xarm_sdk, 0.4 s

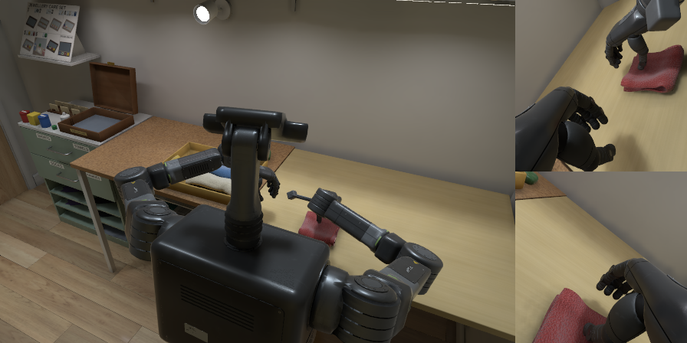R 616 4 800, 26 7 -96, 96 5 27, 50, tips 15 14 125, 21 79 125, 4 79 125, -12 80 122, -27 82 109. L 554 190 855, 3 -10 -99, -75 65 -9, 30, tips 15 -25 125, 21 -69 126, 4 -69 126, -12 -70 122, -27 -72 110. Base. Camera -365 -230 1602, 76 38 -54, 44 -90 -1
right.set_servo_cartesian([615.7, 3.7, 799.9, 164.5, -3.0, 94.0])
right.set_gripper_position(445)
right.move_thumb(15.3, 14.0, 124.7)
right.move_index(21.0, 79.1, 125.4)
right.move_middle(4.2, 79.4, 125.5)
right.move_ring(-12.2, 79.8, 122.0)
right.move_little(-27.4, 82.1, 109.1)
left.set_servo_cartesian([553.7, 190.1, 855.0, -174.9, -3.1, -131.2])
left.set_gripper_position(263)
left.move_thumb(14.6, -24.5, 124.7)
left.move_index(21.1, -69.2, 125.6)
left.move_middle(3.9, -69.2, 125.5)
left.move_ring(-12.3, -69.7, 121.5)
left.move_little(-27.3, -72.4, 109.5)
base.move(0.0, 0.0, 0.0)

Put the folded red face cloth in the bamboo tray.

right.set_servo_cartesian([591.4, 3.5, 809.2, 171.7, -2.9, 94.0])
right.set_gripper_position(446)
right.move_thumb(15.3, 14.1, 124.7)
right.move_index(21.3, 78.7, 125.8)
right.move_middle(4.3, 79.9, 125.3)
right.move_ring(-12.5, 79.2, 121.8)
right.move_little(-27.3, 81.5, 108.9)
left.set_servo_cartesian([553.7, 190.0, 854.8, -174.9, -3.1, -131.2])
left.set_gripper_position(264)
left.move_thumb(14.7, -24.6, 124.9)
left.move_middle(3.8, -69.1, 125.6)
left.move_ring(-12.3, -69.7, 121.6)
left.move_little(-27.1, -72.9, 109.5)
base.move(0.2, 0.0, 0.0)
